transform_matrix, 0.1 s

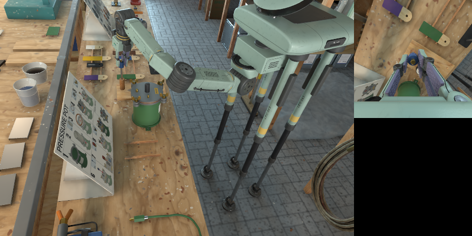R 694 -355 177, 5 -20 -98, -97 -24 0, 23. Base. Camera 1034 755 879, -40 -62 -67, -88 46 10
matrix: 0.233 -0.971 0.046 0.694 -0.951 -0.238 -0.199 -0.355 0.204 0.002 -0.979 0.177; gripper: 0.023
base: 0.000 0.000 0.000

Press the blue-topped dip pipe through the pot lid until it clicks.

matrix: 0.233 -0.971 0.047 0.693 -0.951 -0.237 -0.200 -0.356 0.205 0.002 -0.979 0.201; gripper: 0.000
